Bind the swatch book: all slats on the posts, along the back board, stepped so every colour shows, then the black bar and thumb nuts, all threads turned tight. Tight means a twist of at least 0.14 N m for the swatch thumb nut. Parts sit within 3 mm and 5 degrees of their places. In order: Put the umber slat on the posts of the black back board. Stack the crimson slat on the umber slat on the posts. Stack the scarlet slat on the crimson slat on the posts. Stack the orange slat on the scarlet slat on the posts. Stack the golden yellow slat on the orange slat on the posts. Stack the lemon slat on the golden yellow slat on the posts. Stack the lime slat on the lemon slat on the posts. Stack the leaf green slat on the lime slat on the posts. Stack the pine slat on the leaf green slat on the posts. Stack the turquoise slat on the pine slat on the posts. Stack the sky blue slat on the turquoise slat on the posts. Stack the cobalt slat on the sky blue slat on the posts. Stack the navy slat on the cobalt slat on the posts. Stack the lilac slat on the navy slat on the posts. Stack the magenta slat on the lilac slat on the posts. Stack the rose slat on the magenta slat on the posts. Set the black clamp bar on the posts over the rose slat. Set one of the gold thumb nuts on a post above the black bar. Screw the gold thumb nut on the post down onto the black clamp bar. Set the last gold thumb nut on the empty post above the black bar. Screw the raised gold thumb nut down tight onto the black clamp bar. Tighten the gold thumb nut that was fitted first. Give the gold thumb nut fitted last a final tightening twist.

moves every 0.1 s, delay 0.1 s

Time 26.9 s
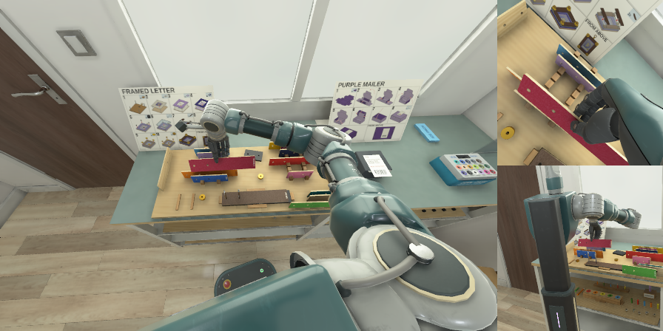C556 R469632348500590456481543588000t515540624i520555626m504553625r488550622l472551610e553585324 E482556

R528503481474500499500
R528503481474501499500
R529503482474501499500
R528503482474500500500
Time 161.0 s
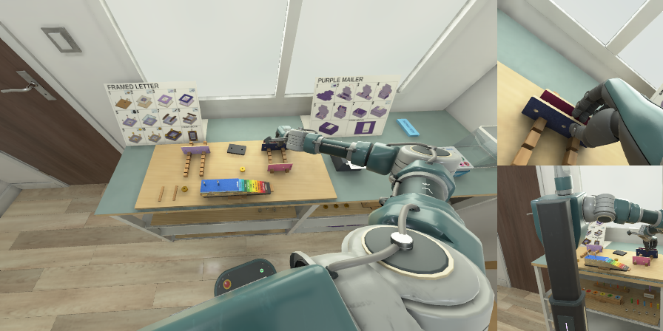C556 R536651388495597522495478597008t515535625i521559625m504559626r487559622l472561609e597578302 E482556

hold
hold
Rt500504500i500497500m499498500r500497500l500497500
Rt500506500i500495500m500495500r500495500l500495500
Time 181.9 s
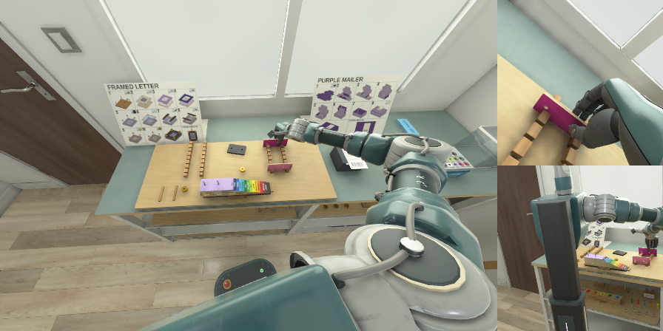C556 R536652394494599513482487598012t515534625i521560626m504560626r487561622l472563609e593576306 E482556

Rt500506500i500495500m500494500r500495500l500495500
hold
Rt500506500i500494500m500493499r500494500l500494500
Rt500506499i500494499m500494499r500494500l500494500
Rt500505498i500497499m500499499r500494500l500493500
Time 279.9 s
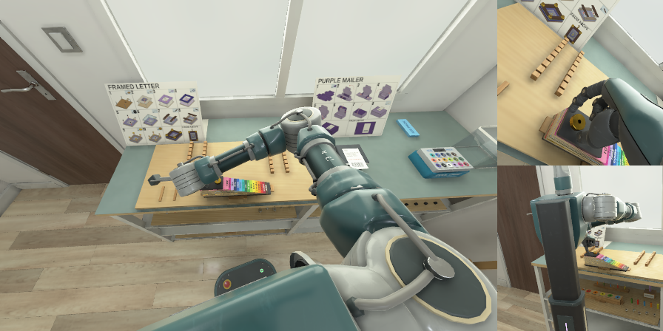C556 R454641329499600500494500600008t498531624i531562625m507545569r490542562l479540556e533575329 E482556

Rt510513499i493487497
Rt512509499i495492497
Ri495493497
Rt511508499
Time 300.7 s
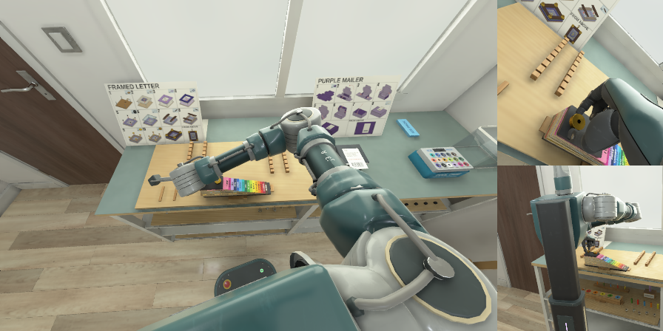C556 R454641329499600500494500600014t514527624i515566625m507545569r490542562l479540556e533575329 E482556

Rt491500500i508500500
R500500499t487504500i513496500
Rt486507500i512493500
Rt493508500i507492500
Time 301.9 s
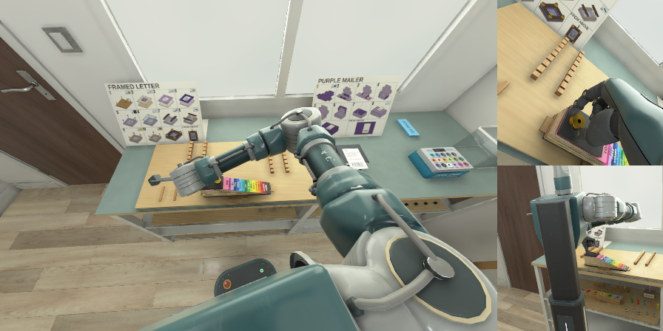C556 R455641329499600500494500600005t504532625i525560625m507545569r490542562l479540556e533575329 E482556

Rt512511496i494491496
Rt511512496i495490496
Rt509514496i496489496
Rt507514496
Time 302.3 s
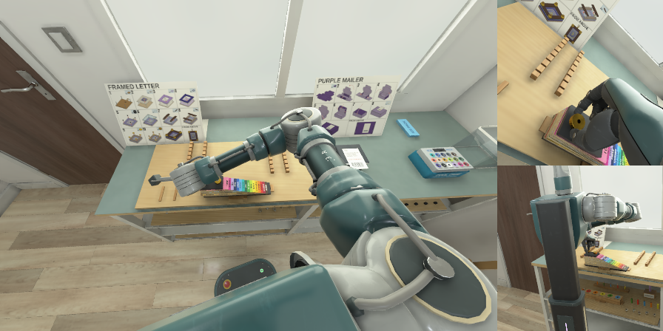C556 R455641329499600500494500600010t512529624i518563625m507545569r490542562l479540556e533575329 E482556

Rt501499499i498502500
Rt500496499i500505500
Rt498496500i501505500
Rt494499500i506502500
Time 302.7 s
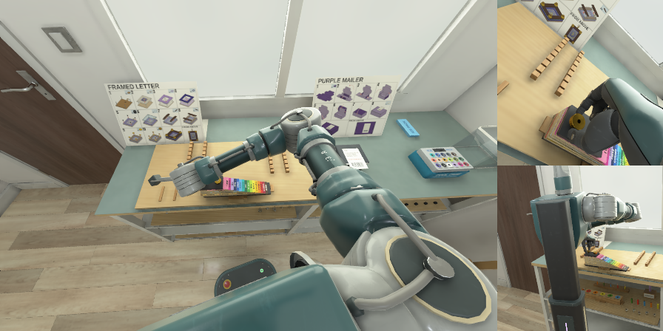C556 R455641329499600500494500600015t514526624i515567625m507545569r490542562l479540556e533575329 E482556

Rt488503500i511498500
Rt486507500i513493500
Rt490508500i509492500
Rt498509500i502492499
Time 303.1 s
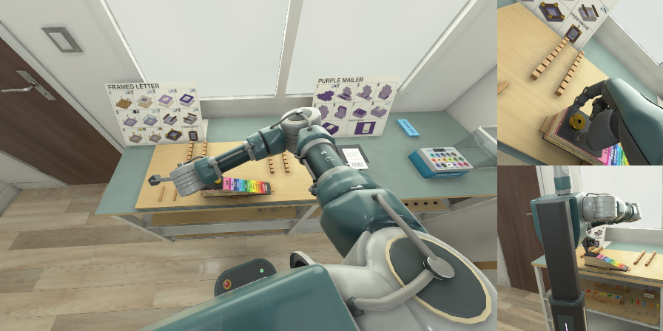C556 R455641329499600500494500600010t500529624i529564625m507545569r490542562l479540556e533575329 E482556

Rt507511499i496490498
Rt511512499i494488497
Rt511508500i495492498
Rt511508499
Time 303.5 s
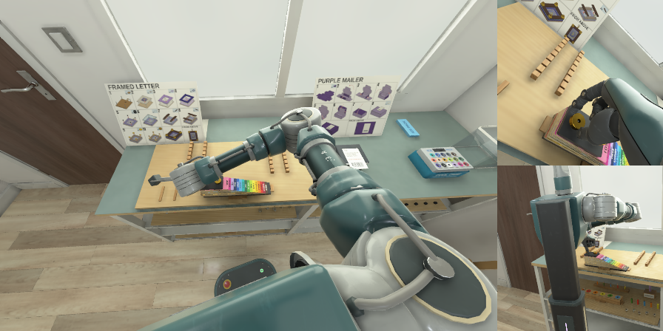C556 R455641329499600500494500600001t501535624i528557625m507545569r490542562l479540556e533575329 E482556

Rt511508498i495493496
Rt512509497i495492496
Rt512510497i494492496
Rt512511497i494492497
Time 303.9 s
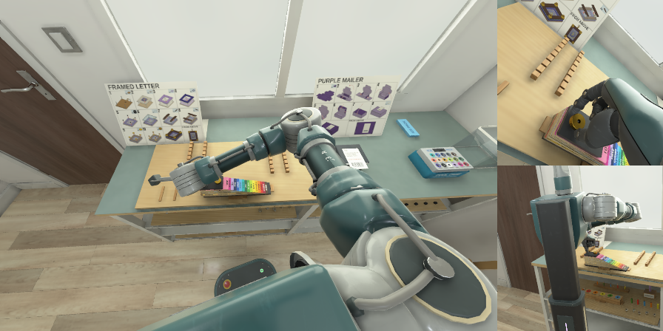C556 R455641329499600500494500600006t505531624i525560625m507545569r490542562l479540556e533575329 E482556

Rt511512496i494491496
Rt511513496
Ri498489496
Rt502500499i498501500
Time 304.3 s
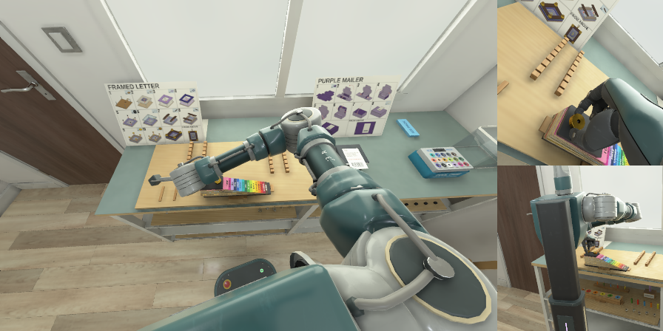C556 R455641329499600500494500600010t513529625i517563625m507545569r490542562l479540556e533575329 E482556

Rt501497499i499504500
Rt500496500i500505500
Rt496498500i503503500
Rt490501500i509499500
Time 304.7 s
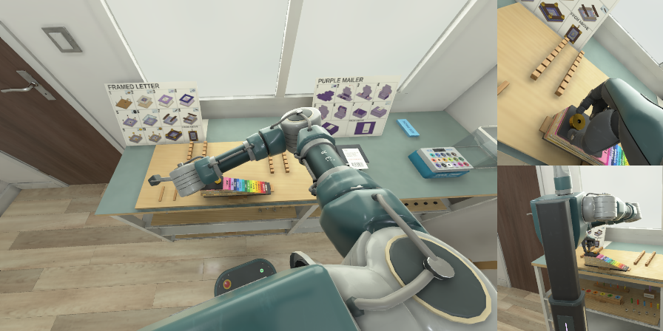C556 R454641329499600500494500600016t514525624i516568625m507545569r490542562l479540556e533575329 E482556

Rt486505500i513495500
Rt488507500i512493500
Rt495508500i505492500
Rt504510499i498490498
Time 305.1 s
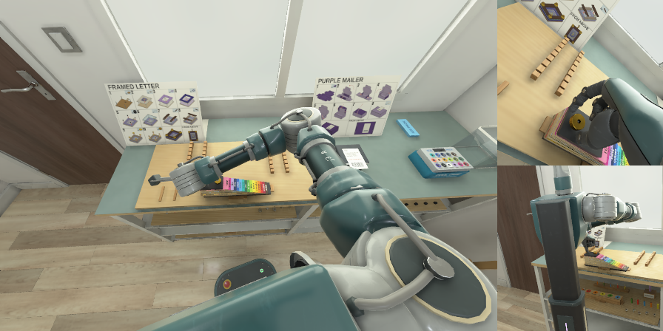C556 R455641329499600500494500600008t499530624i531563625m507545569r490542562l479540556e533575329 E482556

Rt509512499i493488497
Rt511509499
hold
Rt511508499i496493497
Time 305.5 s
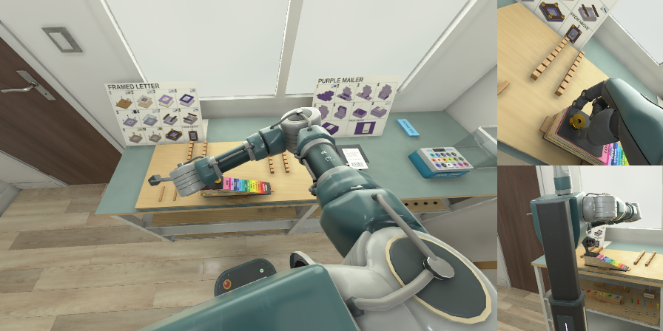C556 R455641329499600500494500600002t502534624i527558625m507545569r490542562l479540556e533575329 E482556

Rt511508498i495493496
Rt512509497i494492496
Rt512510497i494492496
Rt511511497i494491497
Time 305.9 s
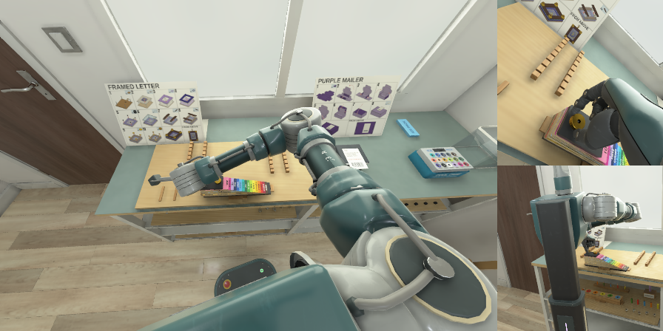C556 R455641329499600500494500600007t506530624i524561625m507545569r490542562l479540556e533575329 E482556

Rt510513496i495490496
Rt509514496
Rt503501499i497501500
Rt501498499i498503500
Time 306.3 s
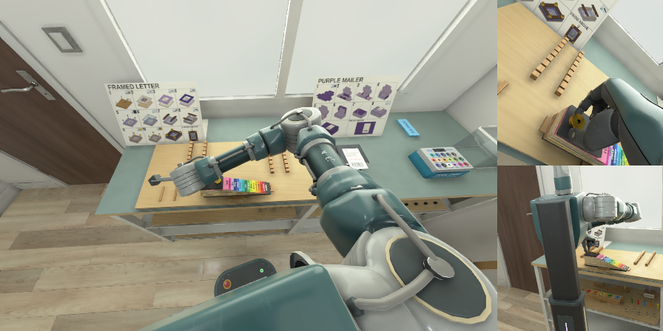C556 R455641329499600500494500600011t514529625i516564625m507545569r490542562l479540556e533575329 E482556

Rt500496500i499505500
R499500499t499497500i502503500
Rt493499500i507501500
Rt487504500i512496500
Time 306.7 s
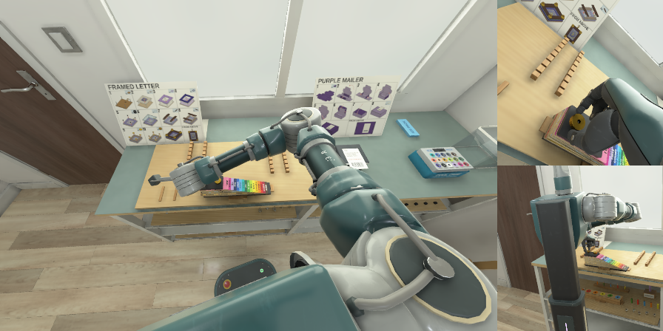C556 R454641329499600500494500600017t513525624i517568625m507545569r490542562l479540556e533575329 E482556

Rt486507500i513493500
Rt492508500i508493500
Rt500509500i500492499
Rt508512499i495489497
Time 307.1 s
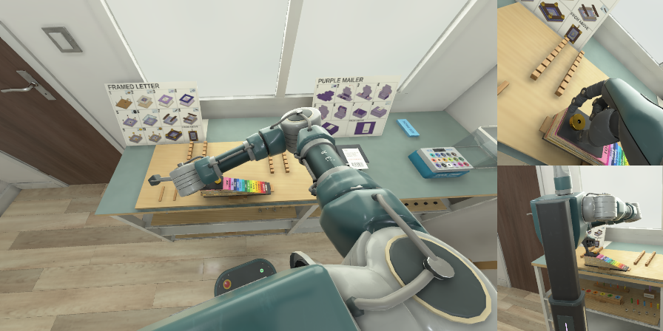C556 R454641329499600500494500600006t499532624i531561625m507545569r490542562l479540556e533575329 E482556

Rt510513498i493488496
Rt511508499i495492497
hold
Rt512508498i496493497
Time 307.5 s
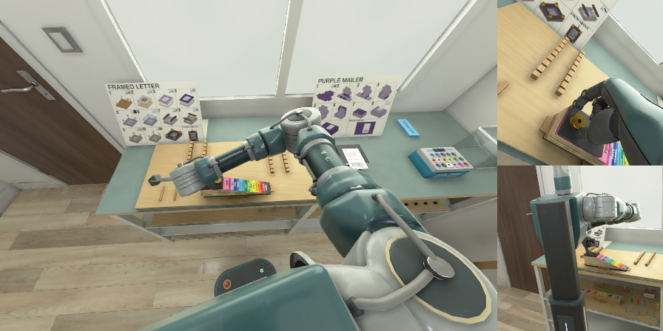C556 R454641329499600500494500600003t501534624i527558625m507545569r490542562l479540556e533575329 E482556

Rt512509498i495493497
Rt512510497i494492496
Rt512511496i494491496
Rt511512496i494490496
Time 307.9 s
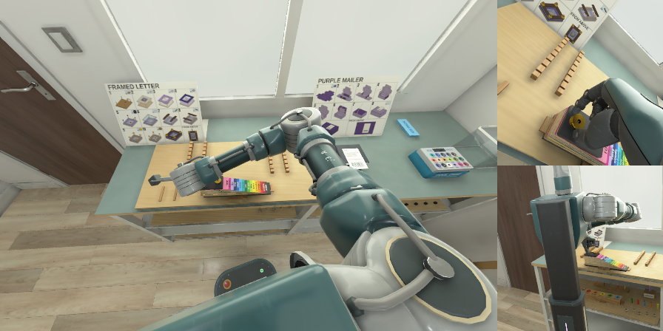C556 R454641329499600500494500600008t507530625i523561625m507545569r490542562l479540556e533575329 E482556

Rt510513496
Rt508514496i498489497
Rt502500499i498502500
Rt500497500i499505500
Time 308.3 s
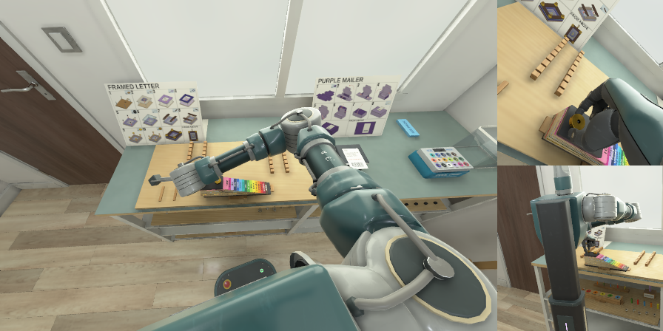C556 R455641329499600500494500600011t514528624i516564625m507545569r490542562l479540556e533575329 E482556

Rt499496500i500505500
Rt495498500i505502500
Rt489502500i510498500
Rt486506500i513494500
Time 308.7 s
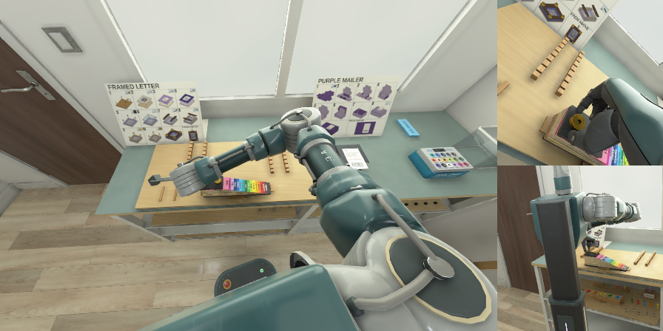C556 R454641329499600500494500600017t511525624i519568625m507545569r490542562l479540556e533575329 E482556

Rt489508500i511493500
Rt497509499i504492499
Rt505511499i497490498
Rt510512499i493488497
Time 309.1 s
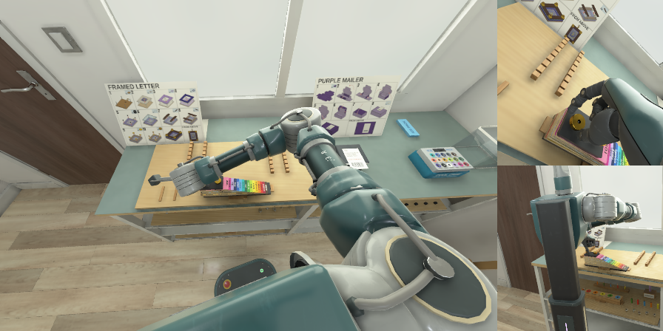C556 R454641329499600500494500600003t499534624i530559625m507545569r490542562l479540556e533575329 E482556

Rt512508500i495492498
Rt511508499i495493497
Rt511508499
Rt511509498i495493497
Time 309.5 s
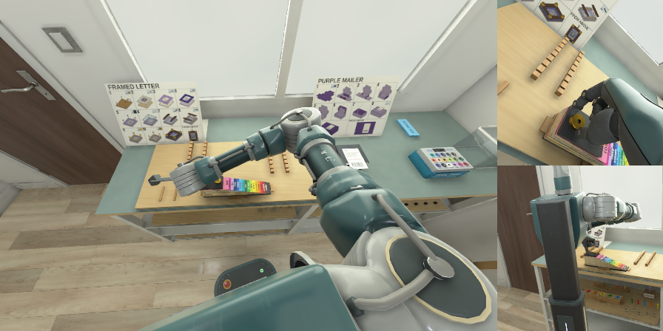C556 R454641329499600500494500600004t503533625i527558625m507545569r490542562l479540556e533575329 E482556

Rt511510497i494492496
Rt512511496i494492496
Rt512512496i495491496
Ri496490496
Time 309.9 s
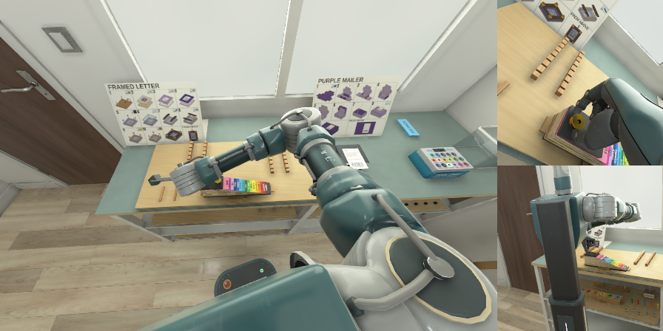C556 R454641329499600500494500600009t509529625i521562625m507545569r490542562l479540556e533575329 E482556

Rt509514496i497489497
Rt503501499i497501500
Rt501498499i498504500
Rt500496500i499505500
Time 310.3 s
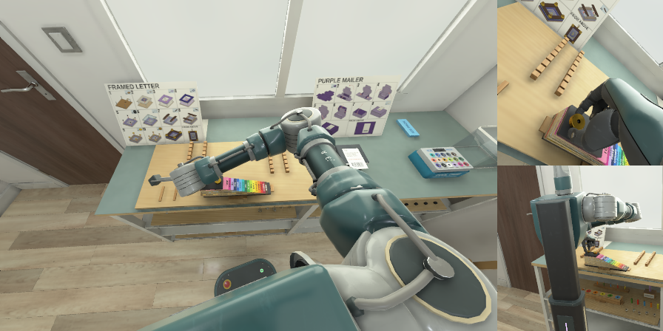C556 R455641329499600500494500600012t514528624i516565626m507545569r490542562l479540556e533575329 E482556

Rt497497500i502503500
Rt492500500i509500500
Rt487505500i513496500
Rt487508500i513493500
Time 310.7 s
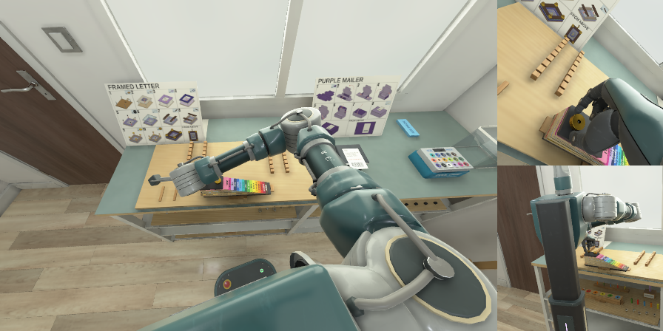C556 R454641329499600500494500600016t508525624i522568626m507545569r490542562l479540556e533575329 E482556

Rt493508499i507492499
Rt502510499i499491498
Rt508512499i493488497
Rt510512499i493488497
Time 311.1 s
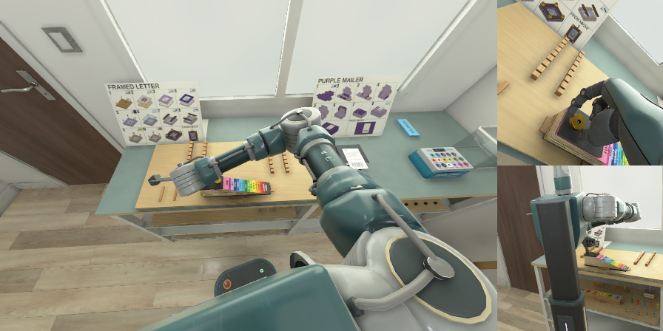C556 R454641329499600500494500600002t500534624i529557624m507545569r490542562l479540556e533575329 E482556

Rt511508500i495492498
Ri496493497
Rt512508498i495493496
Rt512509497i495493496
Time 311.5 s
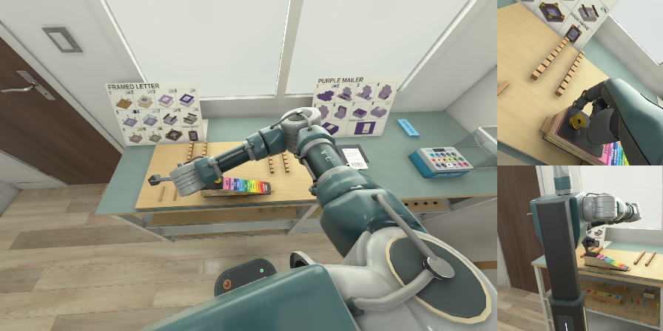C556 R454641329499600500494500600004t503533625i526558625m507545569r490542562l479540556e533575329 E482556

Rt512510496i494492496
Rt511511496i494491496
Rt511513496
Ri496489496
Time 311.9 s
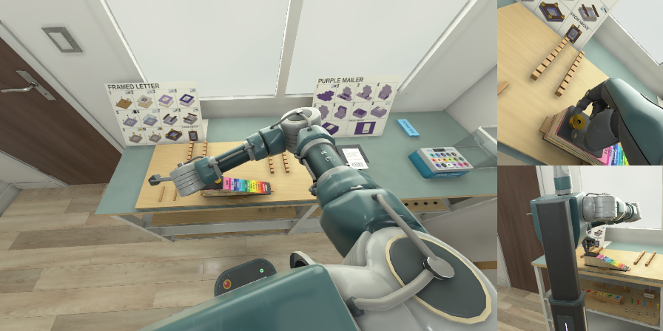C556 R454641329499600500494500600010t510529624i519562625m507545569r490542562l479540556e533575329 E482556

Rt508514496i498489497
Rt502499499i498503500
Rt500496499i500505500
Rt498496500i501504500
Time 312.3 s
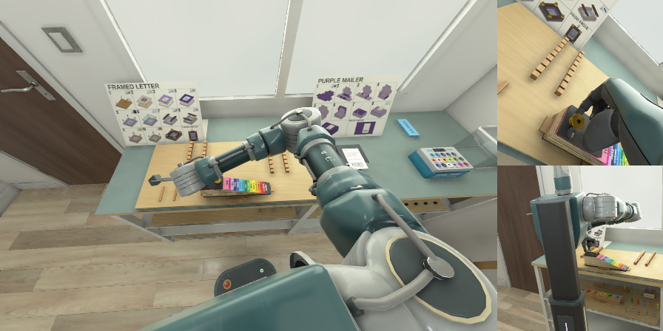C556 R455641329499600500494500600013t515527624i515565625m507545569r490542562l479540556e533575329 E482556

Rt493499500i506502500
Rt488503500i511498500
Rt486507500i513494500
Rt490508500i509492500
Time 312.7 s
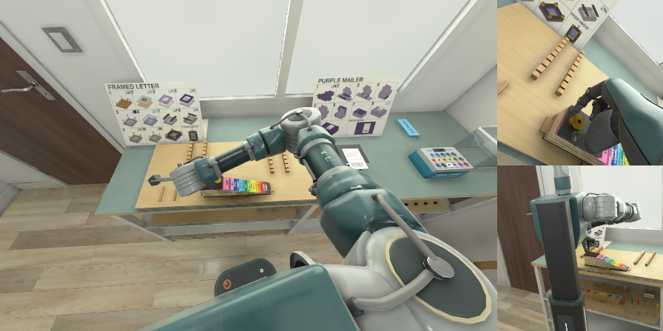C556 R454641329499600500494500600014t505527624i524567625m507545569r490542562l479540556e533575329 E482556

Rt498509500i502492499
Rt506511500i496489498
Rt510512499i493488497
Rt512508499i495492497
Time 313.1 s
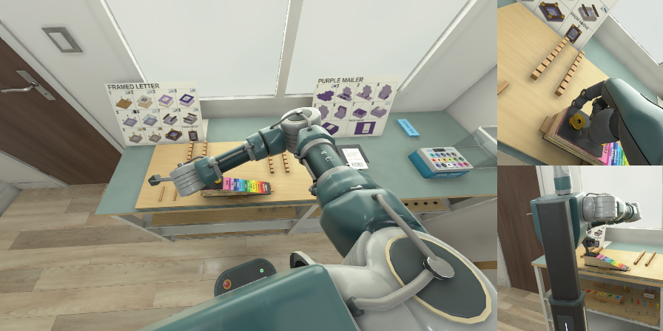C556 R454641329499600500494500600001t500534625i528557625m507545569r490542562l479540556e533575329 E482556

hold
Rt512508499i496493497
Rt512509498i495493497
Rt512510497i494493496
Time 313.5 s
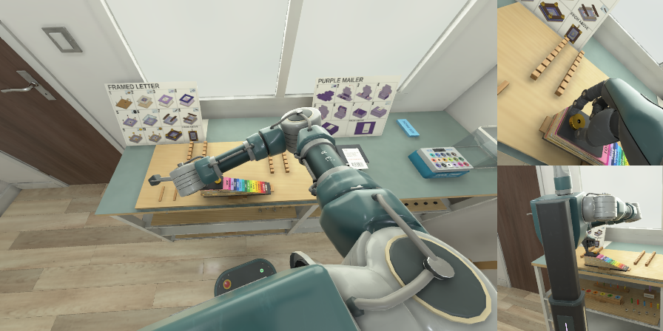C556 R454641329499600500494500600005t504532625i526559625m507545569r490542562l479540556e533575329 E482556

Rt512511496i494492496
Rt511512496i494491496
Rt510513496
Ri498489497
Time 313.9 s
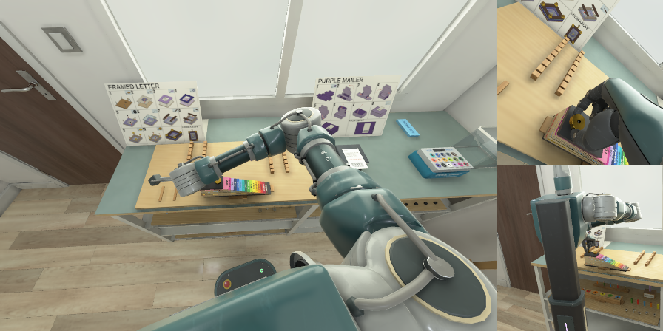C556 R455641329499600500494500600010t511529625i518563625m507545569r490542562l479540556e533575329 E482556

Rt503500499i498501500
Rt501497499i499504500
Rt500496500i499505500
Rt496498500i503503500
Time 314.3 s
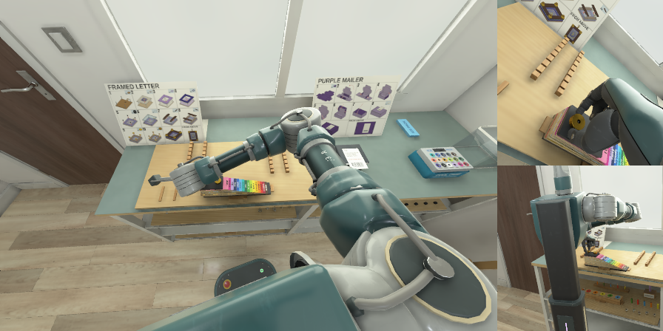C556 R454641329499600500494500600014t514526624i515566625m507545569r490542562l479540556e533575329 E482556

Rt490501500i509499500
Rt486505500i513495500
Rt487508500i512493500
Rt495508500i505492500
